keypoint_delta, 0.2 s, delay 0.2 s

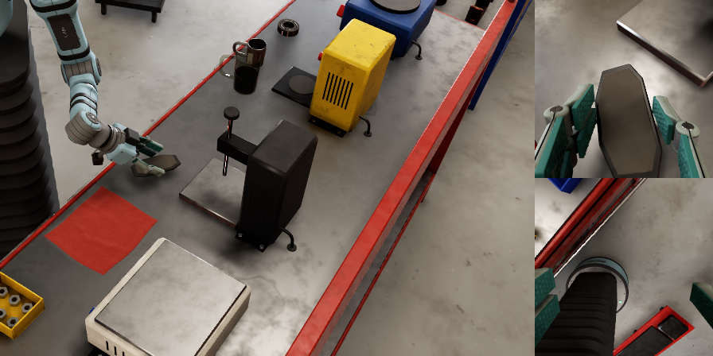R -659 1032 665, 0 100 0, -97 0 -26, 120. L -130 1206 1137, 66 69 30, 29 13 -95, 57. Camera 1259, 9 73 67, 99 -13 0

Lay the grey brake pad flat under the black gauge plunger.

R501500501499499499499499499 L568495506490499463537503432
